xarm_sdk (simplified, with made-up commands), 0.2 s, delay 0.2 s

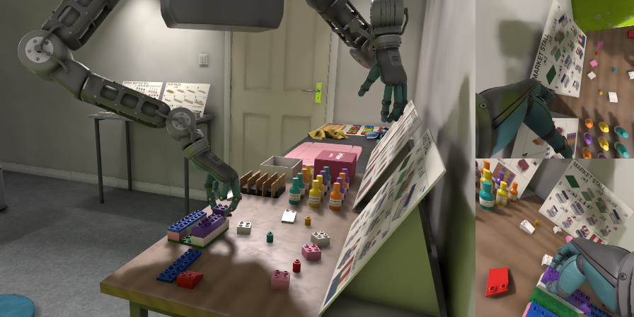R 256 -84 61, 0 0 -100, 70 72 0, 25, tips 15 26 124, 23 67 125, 6 66 126, -10 43 56. L 302 305 308, -46 0 -89, -89 0 46, 96, tips 15 12 123, 21 -106 124, 4 -106 125, -13 -107 122. Base. Camera 1121 -364 390, -91 34 -22, 34 94 2
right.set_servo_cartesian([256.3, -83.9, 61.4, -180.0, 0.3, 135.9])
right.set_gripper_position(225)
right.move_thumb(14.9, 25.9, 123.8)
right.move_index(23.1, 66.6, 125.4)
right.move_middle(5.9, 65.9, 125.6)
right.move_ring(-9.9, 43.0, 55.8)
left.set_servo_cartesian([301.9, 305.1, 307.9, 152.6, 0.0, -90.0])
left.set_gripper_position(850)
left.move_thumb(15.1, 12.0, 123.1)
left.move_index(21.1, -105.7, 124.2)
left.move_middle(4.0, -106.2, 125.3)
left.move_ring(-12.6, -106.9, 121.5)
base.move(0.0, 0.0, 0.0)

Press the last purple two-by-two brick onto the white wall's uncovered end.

right.set_servo_cartesian([257.3, -84.7, 59.9, -179.9, 0.3, 135.9])
right.set_gripper_position(92)
right.move_thumb(17.5, 58.4, 111.3)
right.move_index(21.4, 49.0, 119.8)
right.move_middle(5.3, 47.9, 118.1)
right.move_ring(-9.9, 43.0, 55.7)
base.move(-0.1, 0.1, 0.0)
